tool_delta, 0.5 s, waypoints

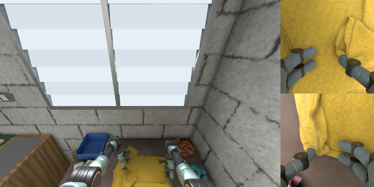R 204 840 298, -5 88 -47, -1 47 88, 35, tips 0 -27 146, 12 25 147, -12 25 147. L -104 838 378, 35 91 -21, -4 -22 -98, 34, tips 0 26 146, 12 -25 147, -12 -25 147. Base. Head 0 28. Camera 879, 0 47 88, 100 0 0

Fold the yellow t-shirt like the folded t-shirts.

R503493453473500499500t500501500i500499500m500499500 L516496457519499503500t500499500i500501500m500501500 B500500500 E500501
